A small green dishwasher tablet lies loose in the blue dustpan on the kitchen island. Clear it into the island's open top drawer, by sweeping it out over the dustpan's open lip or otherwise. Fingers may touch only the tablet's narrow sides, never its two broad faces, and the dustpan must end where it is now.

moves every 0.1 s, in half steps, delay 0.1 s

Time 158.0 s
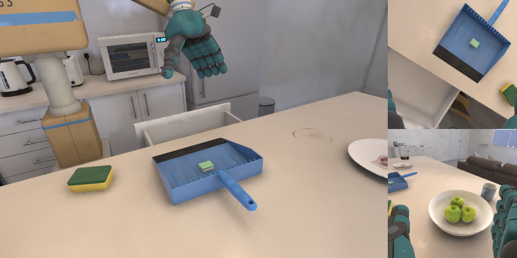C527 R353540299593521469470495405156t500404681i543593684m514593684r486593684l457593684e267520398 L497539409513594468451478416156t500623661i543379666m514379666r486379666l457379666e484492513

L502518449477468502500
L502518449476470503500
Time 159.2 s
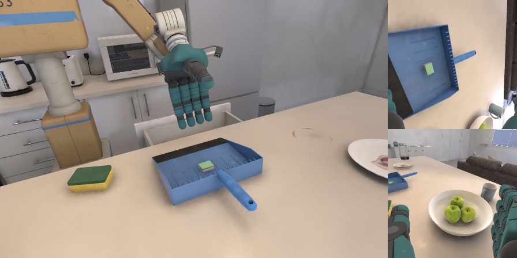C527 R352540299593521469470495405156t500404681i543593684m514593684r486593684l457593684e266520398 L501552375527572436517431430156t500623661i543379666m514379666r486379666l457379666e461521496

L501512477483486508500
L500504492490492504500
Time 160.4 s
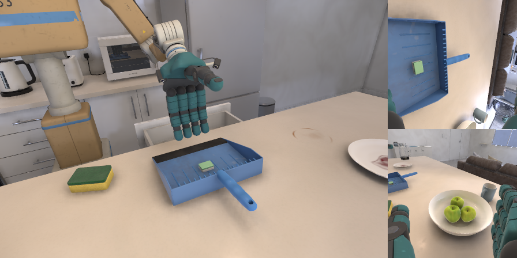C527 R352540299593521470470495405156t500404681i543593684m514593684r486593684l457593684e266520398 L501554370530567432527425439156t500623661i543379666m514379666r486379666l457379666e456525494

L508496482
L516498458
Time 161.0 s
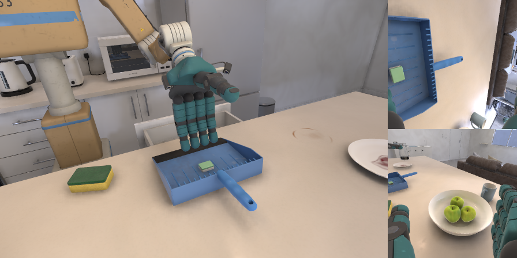C527 R352540299593521469470495405156t500404681i543593684m514593684r486593684l457593684e267520398 L507556355529568432526426438156t500623661i543379666m514379666r486379666l457379666e458523480

L530520426506498503500
L527530435510500505500
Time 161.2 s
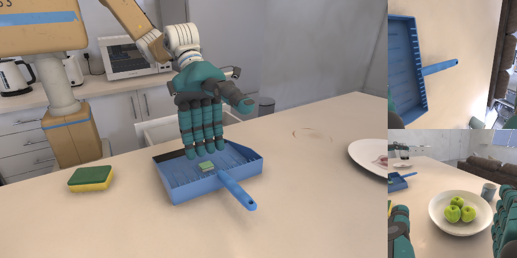C527 R352540299593521469470495405156t500404681i543593684m514593684r486593684l457593684e266520399 L511557346529569434527428437156t500623661i543379666m514379666r486379666l457379666e459521469

L522538453513500505500
L512540472511498503500
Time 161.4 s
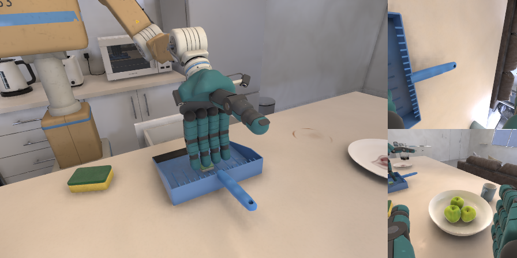C527 R352540299593521469470495405156t500404681i543593684m514593684r486593684l457593684e266520399 L513561340527571436528430434156t500623661i543379666m514379666r486379666l457379666e460516459

L505534490508498503500
L501524501507500502500
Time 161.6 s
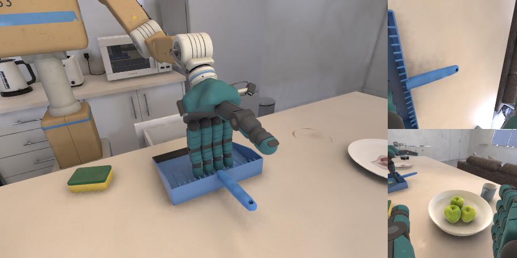C527 R352540299593521469470495405156t500404681i543593684m514593684r486593684l457593684e266520399 L514567336526575439530434431156t500623661i543379666m514379666r486379666l457379666e459513452

L500510506
hold
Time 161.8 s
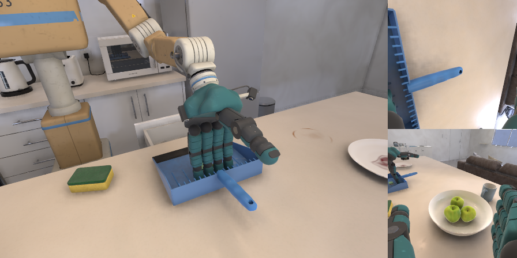C527 R352540299593521469470495405156t500404681i543593684m514593684r486593684l457593684e266520399 L514569336525577441530436429156t500623661i543379666m514379666r486379666l457379666e459512450

hold
hold
L499498501500498500500
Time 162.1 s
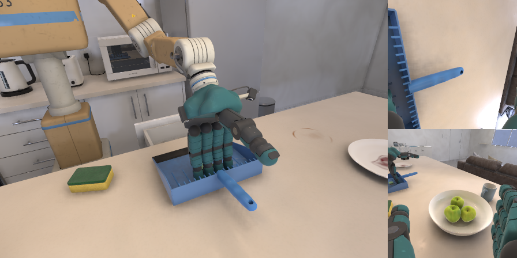C527 R352540299593521469470495405156t500404681i543593684m514593684r486593684l457593684e266520399 L514569336525577441530436429156t500623661i543379666m514379666r486379666l457379666e459512449

L500502503
L500504503499498501500
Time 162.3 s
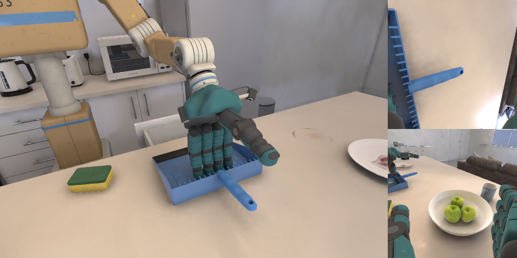C527 R352540299593521470470495405156t500404681i543593684m514593684r486593684l457593684e266520399 L514570336526577441530436429156t500623661i543379666m514379666r486379666l457379666e459512449

L500504503
L500504503
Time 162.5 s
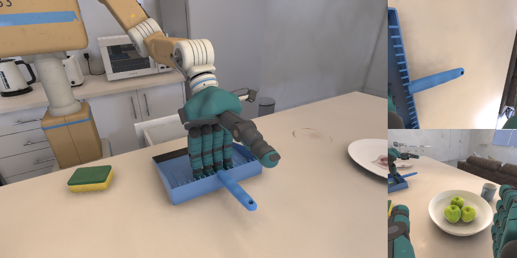C527 R352540299593521470470495405156t500404681i543593684m514593684r486593684l457593684e266520399 L514570335526577441531436430156t500623661i543379666m514379666r486379666l457379666e459512449

L498496504
hold
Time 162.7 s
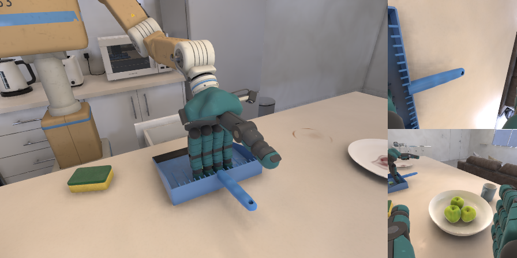C527 R352540299593521470470495405156t500404681i543593684m514593684r486593684l457593684e266520399 L515571335525577441531436430156t500623661i543379666m514379666r486379666l457379666e459511448

hold
hold
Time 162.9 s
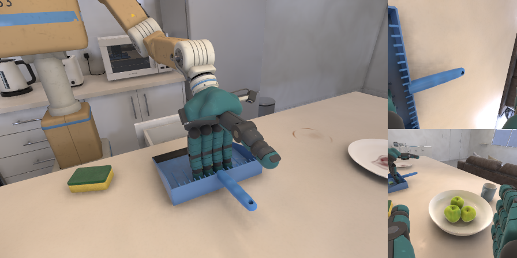C527 R352540299593521470470495405156t500404681i543593684m514593684r486593684l457593684e266520399 L514571335525577441531436430156t500623661i543379666m514379666r486379666l457379666e459511449

hold
hold
L500494506501500499500
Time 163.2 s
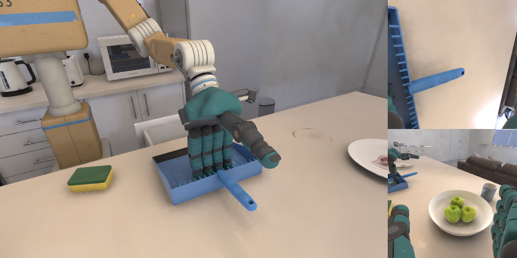C527 R352540299593521470470495405156t500404681i543593684m514593684r486593684l457593684e266520399 L514571335526577441531436430156t500623661i543379666m514379666r486379666l457379666e459512449

R500496503 L497494508503502500500
L494500514508502503500
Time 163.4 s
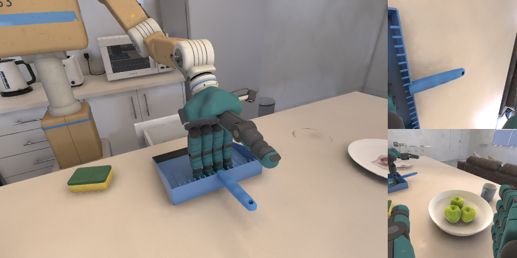C527 R352540299593521470470495405156t500404681i543593684m514593684r486593684l457593684e266520399 L514570336526577442531436429156t500623661i543379666m514379666r486379666l457379666e459512449

L492510524515500508500
L487516531522498509500
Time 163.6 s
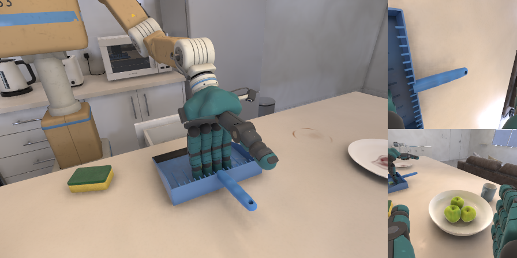C527 R352540299593521470470495405156t500404681i543593684m514593684r486593684l457593684e266520399 L514571337524580445531440427156t500623661i543379666m514379666r486379666l457379666e459511449

L484524539528500512500
L480526543532500514500
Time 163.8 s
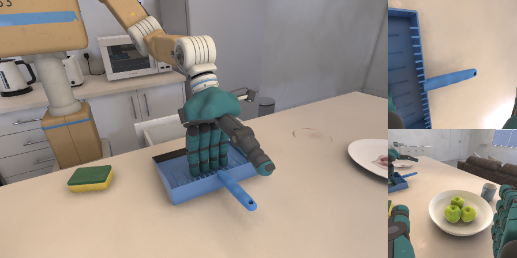C527 R352540299593521470470495405156t500404681i543593684m514593684r486593684l457593684e266520399 L512574341521585452534448422156t500624661i543379666m514379666r486379666l457379666e460510447

L478526553532500514500
L471516565522500509500
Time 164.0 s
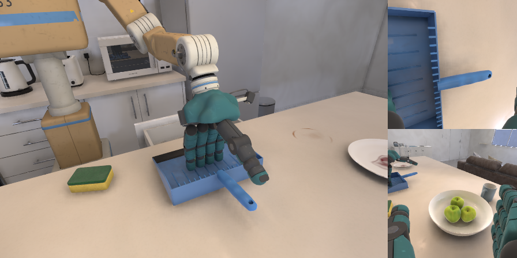C527 R352540299593521469470495405156t500404681i543593684m514593684r486593684l457593684e266520399 L510577346516591463536460416156t500624661i543379666m514379666r486379666l457379666e460508445

L466504581
L466490581496500498500
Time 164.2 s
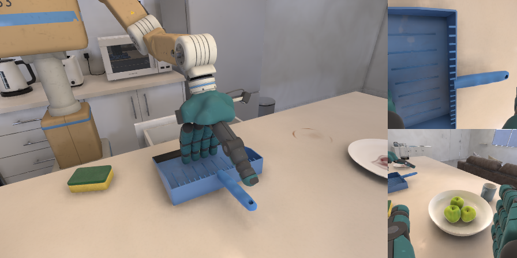C527 R352540299593521470470496405156t500404681i543593684m514593684r486593684l457593684e266520399 L507579353514594469537467413156t500624661i543379666m514379666r486379666l457379666e460509446

L470482571489500497500
L474486560487500495500
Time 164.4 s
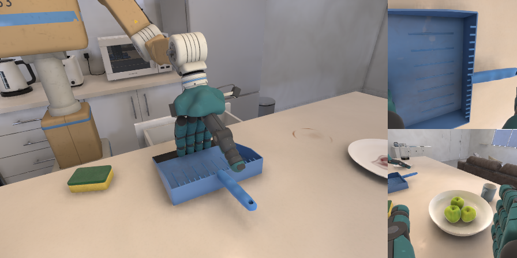C527 R352540299593521470470495405156t500404681i543593684m514593684r486593684l457593684e266520399 L503578361515593467537463415156t500624661i543379666m514379666r486379666l457379666e459516457

L477496554489502497500
L477500551489502497500
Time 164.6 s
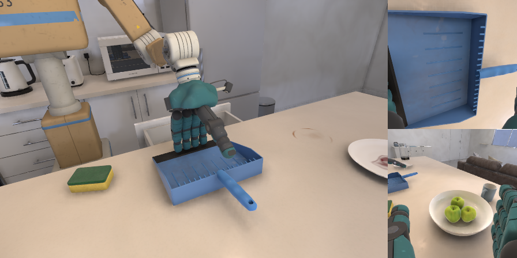C527 R352540299593521470470495405156t500404681i543593684m514593684r486593684l457593684e266520399 L501576368517591463536459416156t500624661i543379666m514379666r486379666l457379666e457521467

L477496551490500495500
L477494551493500498500
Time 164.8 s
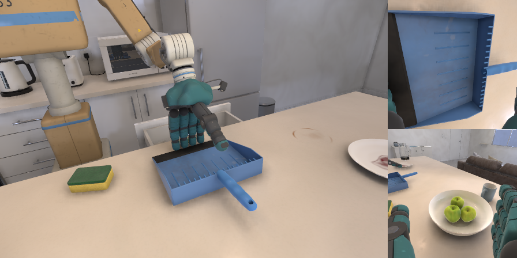C527 R352540299593521470470496405156t500404681i543593684m514593684r486593684l457593684e266520399 L498577373518589459535455418156t500624661i543379666m514379666r486379666l457379666e456524475

L477496551
L478498550
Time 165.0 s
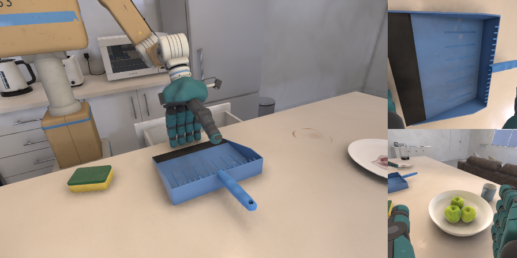C527 R352540299593521470470495405156t500404681i543593684m514593684r486593684l457593684e266520399 L496576378519588457535453419156t500624661i543379666m514379666r486379666l457379666e454526483

L481498545500502500500
L489498526
